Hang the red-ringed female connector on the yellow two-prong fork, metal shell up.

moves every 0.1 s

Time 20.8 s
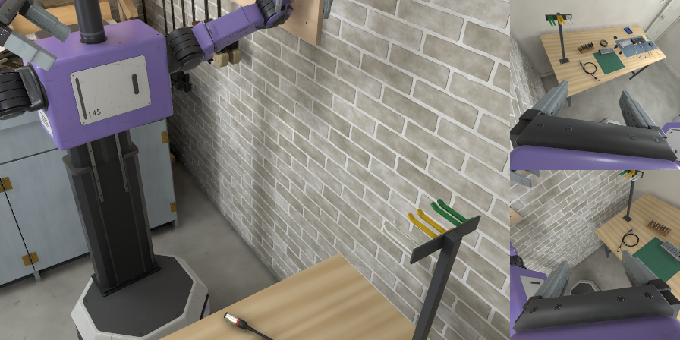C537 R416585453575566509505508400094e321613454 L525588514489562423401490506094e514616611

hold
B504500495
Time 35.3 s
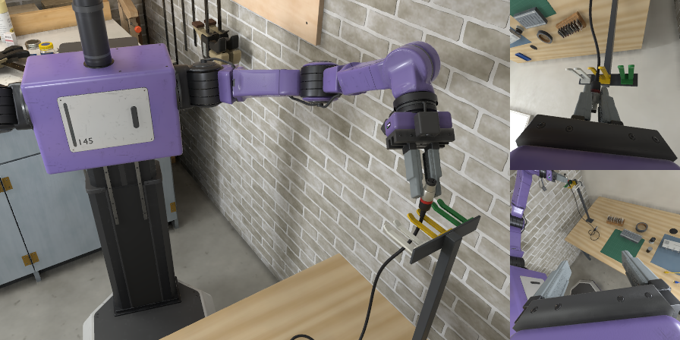C537 R391585417573566483470508405094e303613451 L567624400504565424600500505017e538628511

L507505489
L505508491
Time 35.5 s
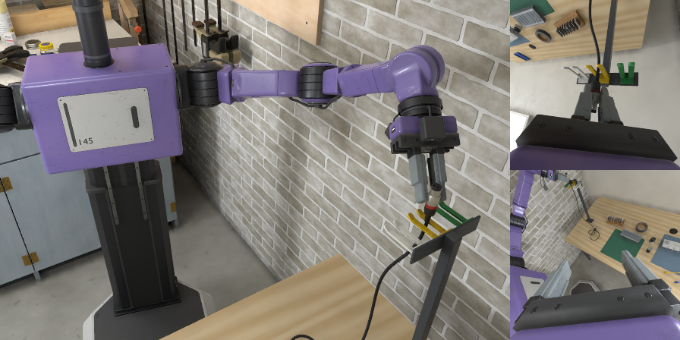C537 R391585417574566483470508405094e303613451 L569624398504565424600500505017e537628508

L504510494
L502511497
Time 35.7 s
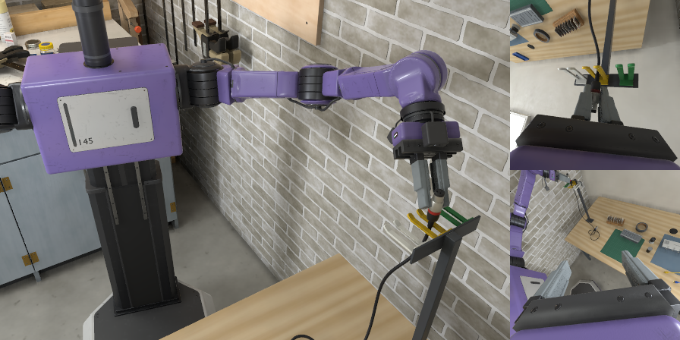C537 R391585417574566483470508405094e303613451 L569626397504565424600500505017e537628508

L501509499
L500506500
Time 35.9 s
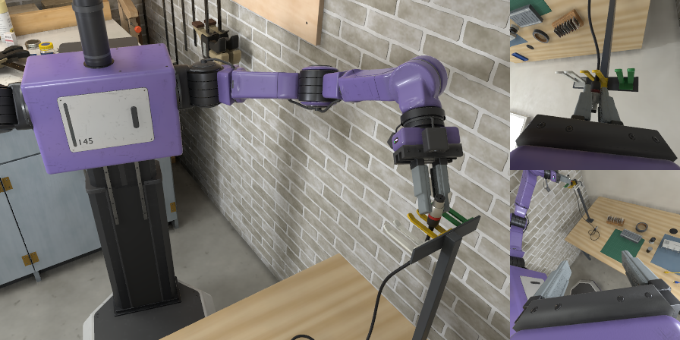C537 R391585417574566483470508405094e303613451 L570628397504565424600500505017e537629508

L499504501
hold
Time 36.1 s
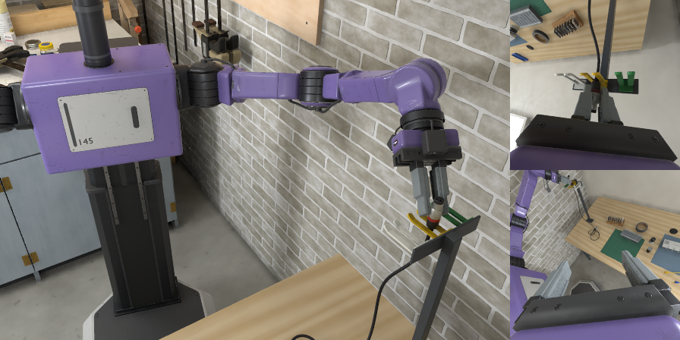C537 R391585417574566483470508405094e303613451 L570629397504565424600500505017e537629508

L500501500
hold
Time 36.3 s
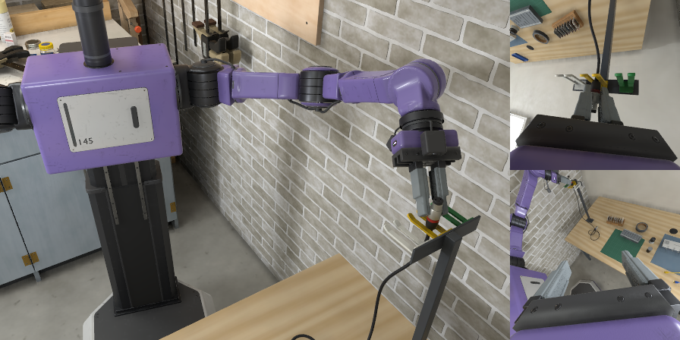C537 R391585417574566483470508405094e303613451 L570629397504565424600500505017e537630508

hold
hold
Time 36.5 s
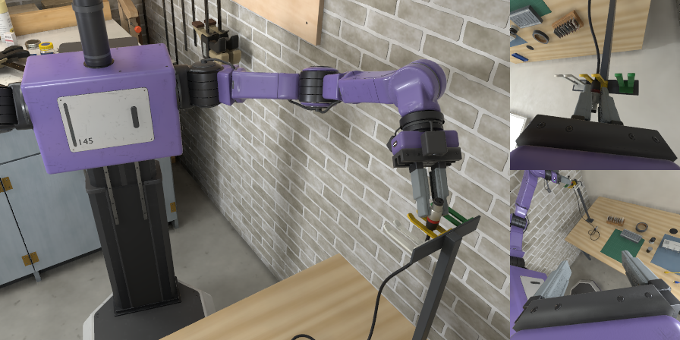C537 R391585417574566483470508405094e303613451 L570630396504565424600500505017e537630508

L500500501500500500517
hold
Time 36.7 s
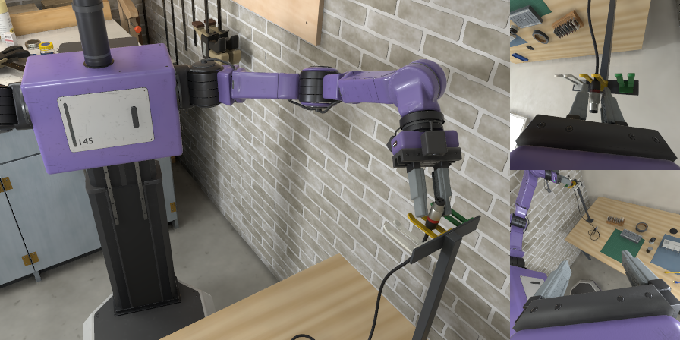C537 R391585417574566483470508405094e303613451 L570630397504565424600500505034e537630508

hold
hold
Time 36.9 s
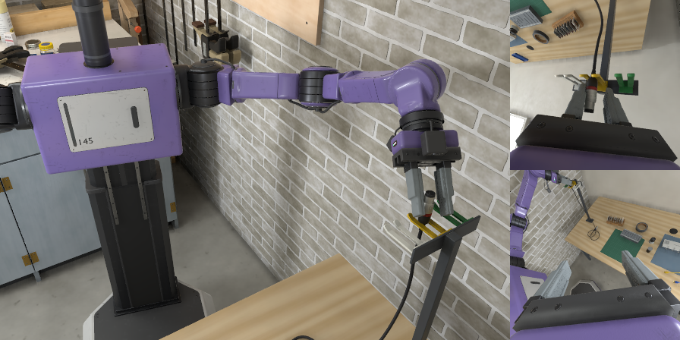C537 R391585417574566483470508405094e303613451 L570630397504565424600500505034e537630508

L500499500
L500496504
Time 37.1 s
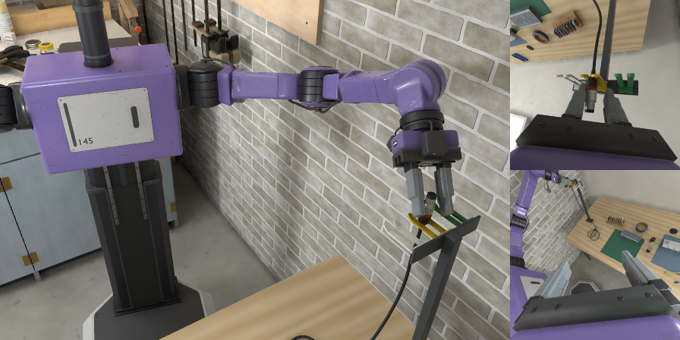C537 R391585417574566483470508405094e303613451 L570629397504565424600500505034e537630508

L499493509
L499486518
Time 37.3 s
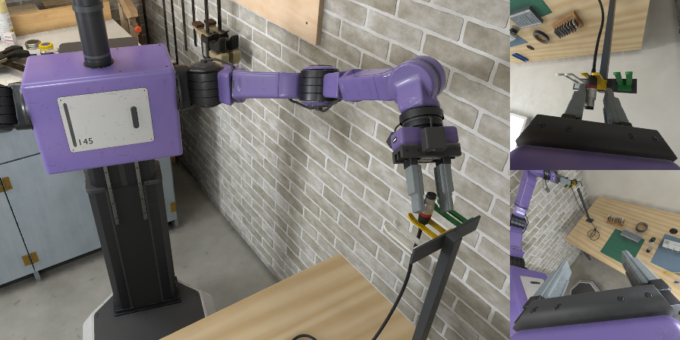C537 R391585416574566483470508405094e303613451 L570628398504565424600500505034e538629509

L498481525500500500526
L498476531
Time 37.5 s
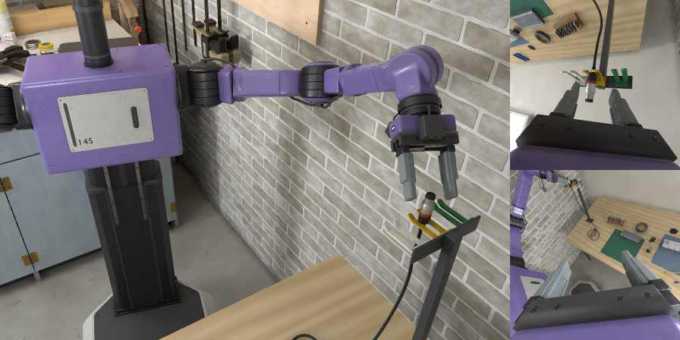C537 R391585417574566483470508405094e303613451 L569624403504564424600500506060e538629513

L498475532
L498476531
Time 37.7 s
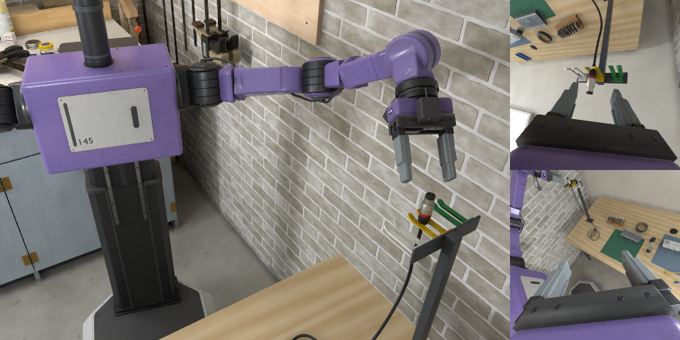C537 R391585417574566483470508405094e303613451 L569620409504564424600500506060e539628517

L498479527
L499485520
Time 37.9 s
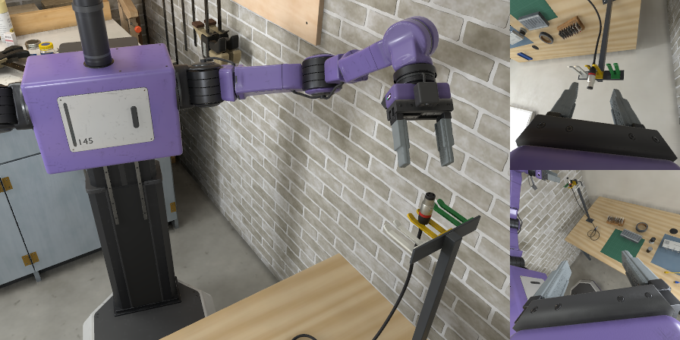C537 R391585417574566483470508405094e303613451 L569616414504564424600500506060e540628520

L499490512
L500495506
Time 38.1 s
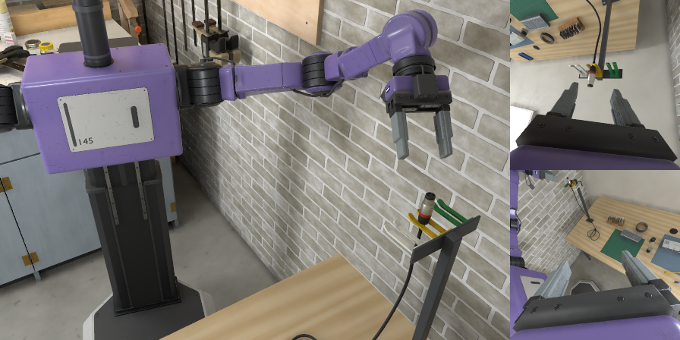C537 R391585417574566483470508405094e303613451 L569614416504564424600500506060e540627521

hold
hold
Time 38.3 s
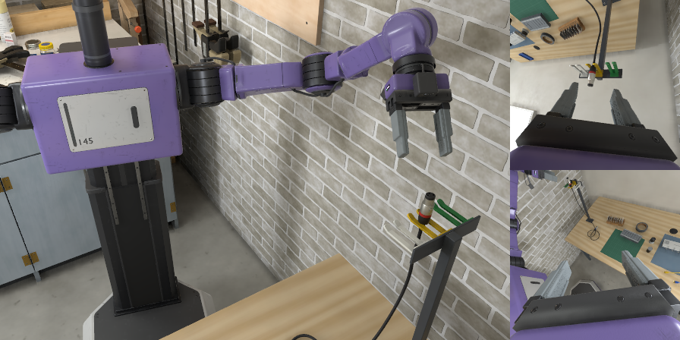C537 R391585417574566483470508405094e303613451 L569614416504565424600500505060e540627522

hold
hold
